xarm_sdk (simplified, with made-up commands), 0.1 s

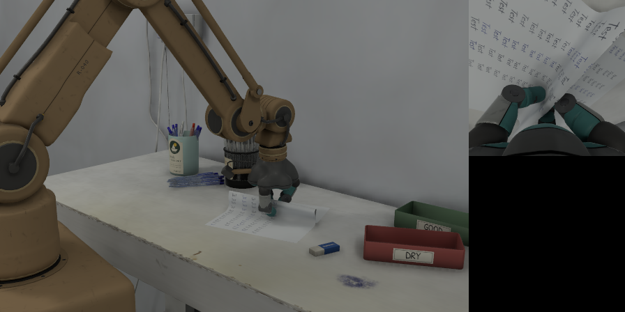R 588 1 18, 7 4 -100, 89 44 8, 0, tips 0 -13 113, 7 4 118, -7 4 118. Camera -186 -910 447, 57 78 -25, 81 -59 0
arm.set_servo_cartesian([587.6, 1.0, 18.0, 175.3, -0.1, 116.5])
arm.set_gripper_position(0)
arm.move_thumb(0.0, -13.2, 113.1)
arm.move_index(6.9, 4.0, 118.3)
arm.move_middle(-7.1, 4.1, 118.4)

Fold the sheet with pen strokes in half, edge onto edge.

arm.set_servo_cartesian([588.1, 0.9, 14.7, 175.4, -0.2, 116.5])
arm.set_gripper_position(67)
arm.move_thumb(0.0, -0.3, 104.1)
arm.move_index(-20.1, -11.0, 83.3)
arm.move_middle(19.9, -11.9, 83.4)
